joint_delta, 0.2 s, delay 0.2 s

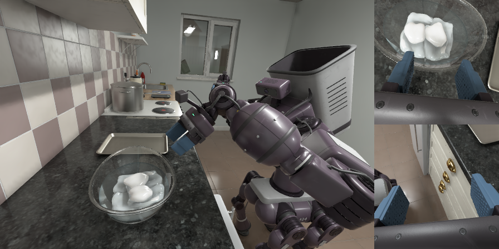R joints 29 67 63 141 -53 82 -22, 443 -302 1125, 37 80 -47, 92 -27 27, 94. L joints 83 81 -18 108 59 -85 -129, 788 360 1093, 73 6 -68, 16 -98 9, 63. Torso joints 87. Camera 829 789 1300, -15 -93 -34, -99 14 6

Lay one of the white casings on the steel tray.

R501501502500502500501500 L631384383301435443442500
